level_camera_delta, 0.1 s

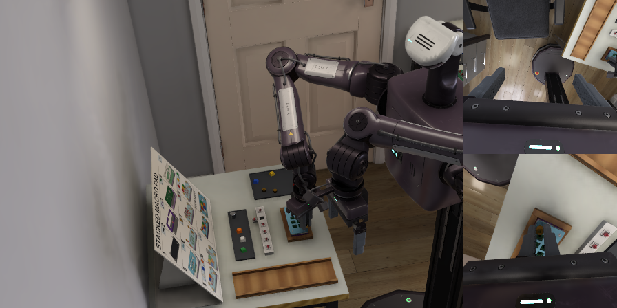R 92 1480 1384, 0 100 0, -78 0 -63, 11. L 154 1090 991, 0 100 0, -33 0 94, 110. Base. Camera 1532, -6 65 76, 100 9 0

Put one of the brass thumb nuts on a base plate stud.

R500507500500500500497 L500500500 B500500500
